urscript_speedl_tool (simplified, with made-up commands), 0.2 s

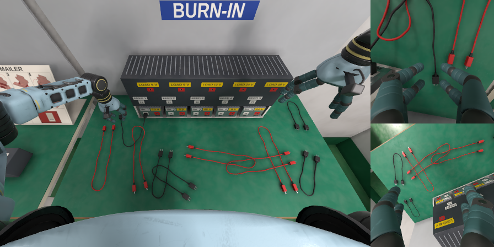R 349 300 269, 0 100 0, -91 0 42, 112, tips 19 -66 131, 19 66 131, -19 66 131, -19 -66 131. L -342 582 421, 1 100 1, -97 1 -25, 29, tips 19 23 131, 19 -23 131, -19 -22 131, -19 23 131. Base. Head 0 57. Camera 649, 0 84 55, 100 0 0

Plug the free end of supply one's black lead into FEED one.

right: speedl(in_tool([0.000, 0.000, 0.000, 0.00, 0.00, 0.00]), a=5)
right: rq_move(0)
right: set_thumb([0.000, 0.000, 0.000])
right: set_index([0.000, 0.000, 0.000])
right: set_middle([0.000, 0.000, 0.000])
right: set_ring([0.000, 0.000, 0.000])
left: speedl(in_tool([-0.048, 0.014, 0.049, -0.03, 0.01, -0.06]), a=5)
left: rq_move(189)
left: set_thumb([0.000, 0.000, 0.000])
left: set_index([0.000, 0.000, 0.000])
left: set_middle([0.000, 0.000, 0.000])
left: set_ring([0.000, 0.000, 0.000])
set_base([0.000, 0.000, 0.00])
set_head([0.00, 0.00])
